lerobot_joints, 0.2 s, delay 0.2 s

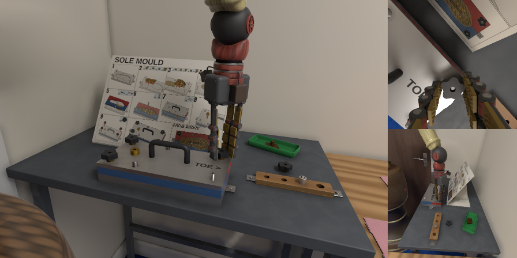R joints 23 17 37 90 0 35 111, 539 -216 77, 0 0 -100, 72 -69 0, 33. Torso joints 246. Camera 17 -252 320, 92 19 -35, 21 -98 3
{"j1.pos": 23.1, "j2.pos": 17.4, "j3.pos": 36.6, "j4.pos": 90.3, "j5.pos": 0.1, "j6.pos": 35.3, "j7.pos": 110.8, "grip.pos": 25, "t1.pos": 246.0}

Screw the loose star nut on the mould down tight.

{"j1.pos": 23.3, "j2.pos": 17.2, "j3.pos": 36.6, "j4.pos": 90.4, "j5.pos": 0.3, "j6.pos": 35.2, "j7.pos": 121.1, "grip.pos": 18, "t1.pos": 246.1}
